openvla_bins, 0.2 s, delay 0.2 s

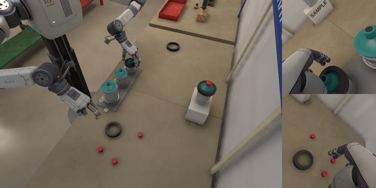R -239 72 762, 0 63 78, 92 31 -25, 96, tips 15 -10 124, 24 104 125, 6 105 126, -9 40 66, -21 39 59. L -67 -204 1103, 0 63 77, -85 -41 34, 94, tips 15 8 124, 24 -101 125, 6 -102 125, -10 -40 66, -21 -39 60. Base. Camera 1731, -1 -63 -78

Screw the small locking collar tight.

128 128 128 128 128 128 255 128 128 128 128 128 128 128 128 128 128 128 128 128 128 128 128 128 128 128 128 128 252 128 128 128 128 128 128 128 128 128 128 128 128 128 128 128 128 128 128
